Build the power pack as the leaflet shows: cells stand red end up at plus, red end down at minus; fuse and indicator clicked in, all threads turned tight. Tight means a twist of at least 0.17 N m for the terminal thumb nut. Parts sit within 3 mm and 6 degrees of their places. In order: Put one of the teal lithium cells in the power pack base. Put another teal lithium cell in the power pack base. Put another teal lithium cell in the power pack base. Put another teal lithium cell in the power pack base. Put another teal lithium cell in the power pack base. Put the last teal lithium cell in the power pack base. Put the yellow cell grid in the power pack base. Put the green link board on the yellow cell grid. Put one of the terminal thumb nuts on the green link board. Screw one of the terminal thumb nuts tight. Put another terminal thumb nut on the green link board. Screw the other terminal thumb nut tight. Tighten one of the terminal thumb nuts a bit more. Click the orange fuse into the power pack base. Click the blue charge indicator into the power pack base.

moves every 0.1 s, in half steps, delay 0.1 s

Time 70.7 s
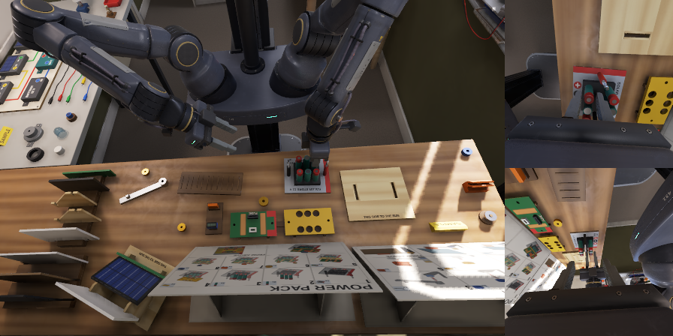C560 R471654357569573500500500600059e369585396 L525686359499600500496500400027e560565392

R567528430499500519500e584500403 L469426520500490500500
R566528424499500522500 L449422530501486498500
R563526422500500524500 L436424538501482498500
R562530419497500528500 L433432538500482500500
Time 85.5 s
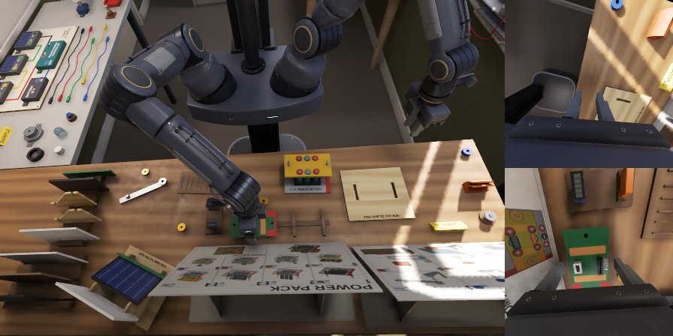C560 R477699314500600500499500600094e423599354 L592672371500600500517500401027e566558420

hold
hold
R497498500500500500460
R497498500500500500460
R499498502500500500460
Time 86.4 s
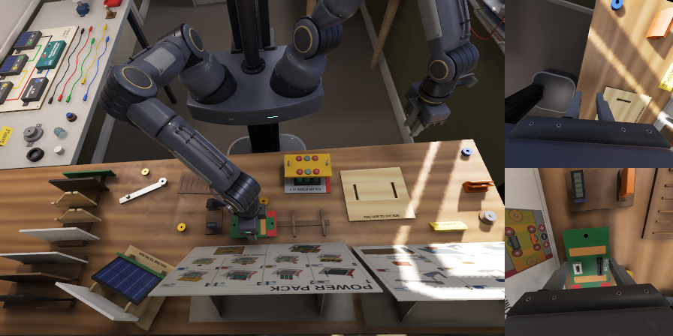C560 R477699314500600500499500600075e423599354 L592672371500600500517500401027e566558420

R498500503500500500490
R499500502500500500490
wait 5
R499494502
R499486502
R500470503
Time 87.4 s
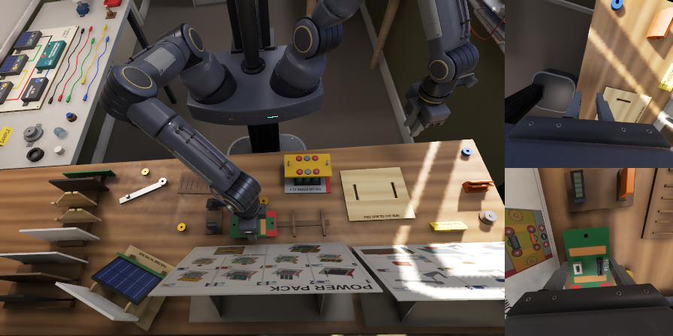C560 R477699314500600500499500600075e423599354 L592672371500600500517500401027e566558420

R505454503
R520440507
R536430508
R557430516
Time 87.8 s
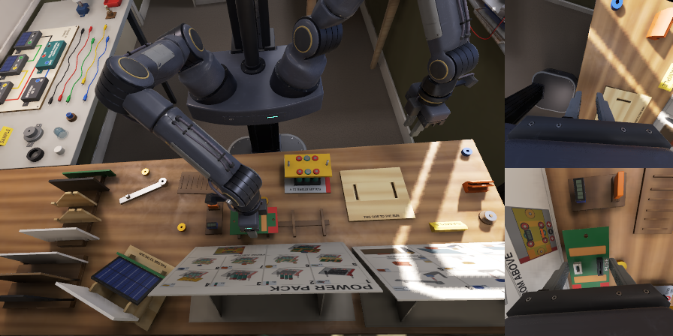C560 R479690314500600500499500600075e424594356 L592672371500600500517500401027e566558420

R573432522
R584438533e550484509
R586446542e552488510
R585456556e551486514
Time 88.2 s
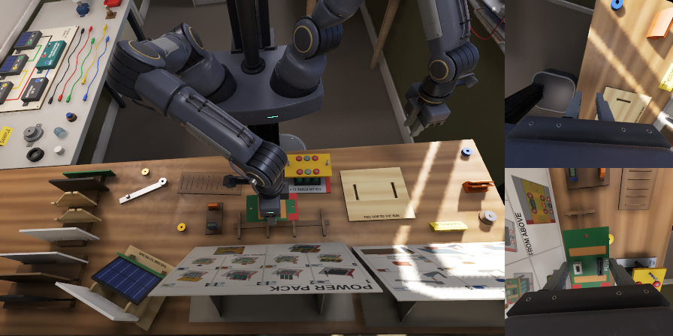C560 R492677318500600500499500600075e432589359 L592672371500600500517500401027e566557420

R580468567
R575482578500502500500
R570496584500504500500
R569508586
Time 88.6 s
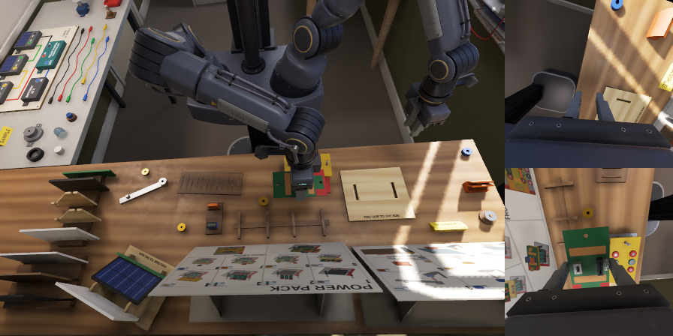C560 R512668333500600500500500600075e444586362 L592672371500600500517500401027e566557420

R566516579500504500500
R558520563
R546520545500502497500
R529514528500502497500
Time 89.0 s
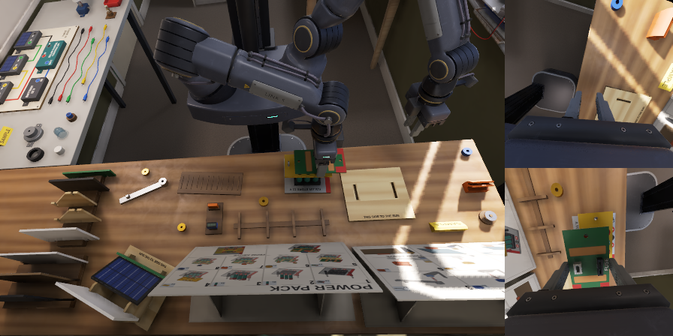C560 R527672349499600500502500600075e456586367 L592672371500600500517500401027e566557420

R514508515
hold
R499500502
hold
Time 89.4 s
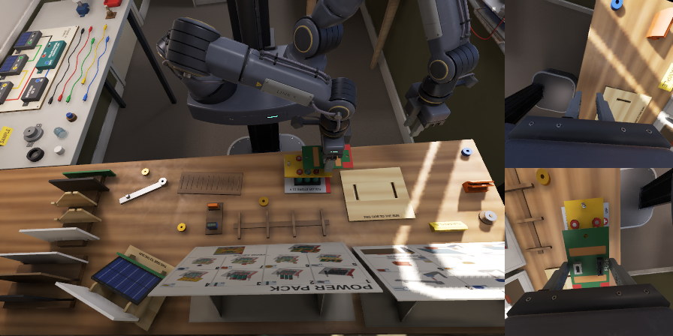C560 R532674353500600500503500600075e460587367 L592672371500600500517500401027e566557420

hold
R492498501
R483500503
R469500502
R459500503e469492492
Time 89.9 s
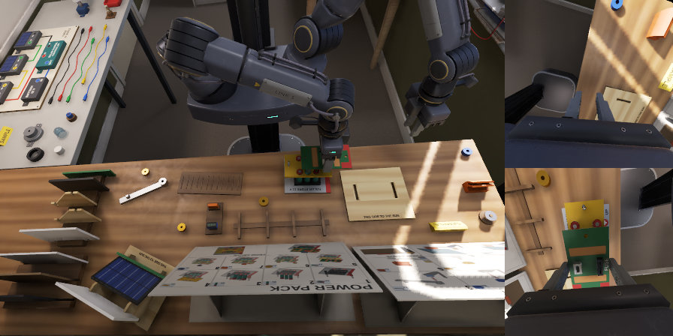C560 R530675353500600500503500600075e459586367 L592672371500600500517500401027e566557420

R456504503
R458508504502500501500
R468510504
R480510503
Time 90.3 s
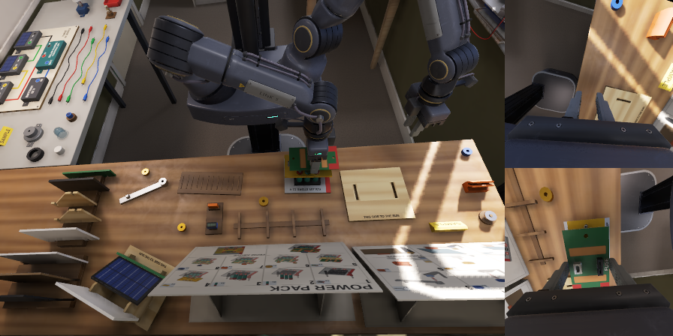C560 R521676353500600500503500600075e452584366 L592672371500600500517500401027e566558420

R492508501499500502500
R496506502
hold
hold
